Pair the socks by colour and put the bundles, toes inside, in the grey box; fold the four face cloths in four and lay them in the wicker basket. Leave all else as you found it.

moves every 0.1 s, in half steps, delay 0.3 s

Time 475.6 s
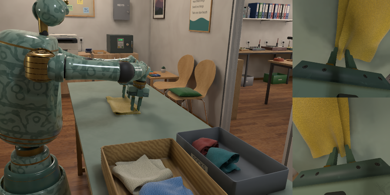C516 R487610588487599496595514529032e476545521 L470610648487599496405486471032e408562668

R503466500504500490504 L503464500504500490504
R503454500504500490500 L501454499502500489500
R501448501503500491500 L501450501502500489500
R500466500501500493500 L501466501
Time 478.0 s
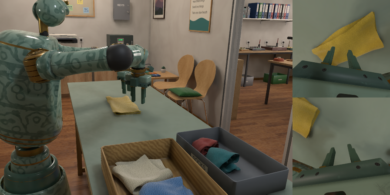C516 R493586542503600505585500448040e475524467 L473593613503600508459508409040e423544660

R501490455501534499500 L501506446503466497500
R501492457501534499500 L501510446504468498500e528494455
R501492460500534500500 L501512446503468500500
R501494463500532500500 L502514445503468500500
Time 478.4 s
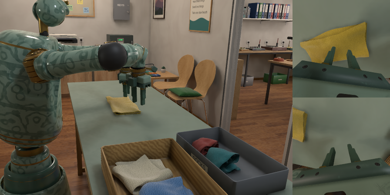C516 R493583532505600505569500428040e471522458 L474594601501599511483511402037e429540651

R500494465500532500503 L504516446503466500500
R500494465500534500500 L502516445503466497500
R500496470500532500500 L502516448503470497500
R499498483500518500500 L500510467501482499500
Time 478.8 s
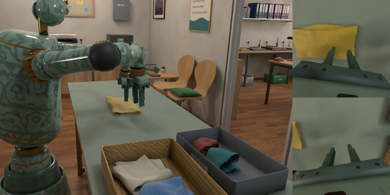C516 R494582523507600504548500412042e466521451 L474597589498599514508514401037e435539640

R500498494499506499500
hold
hold
L499522504
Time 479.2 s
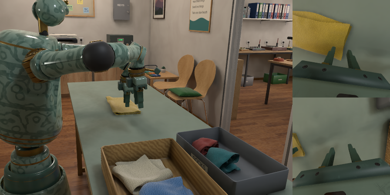C516 R494581518508600503532500405043e464521448 L475600580496599516526516405037e438538633

L499544507501500501500
L497546506
L499536501503500500500
L499526501e500524497
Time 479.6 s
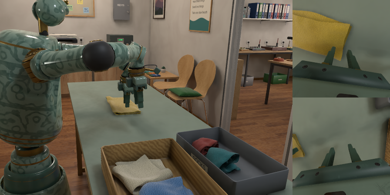C516 R494581518509600502531500405043e464521448 L475604581496599515526516405037e438541633

L499520501
L500514500
L500510500
hold
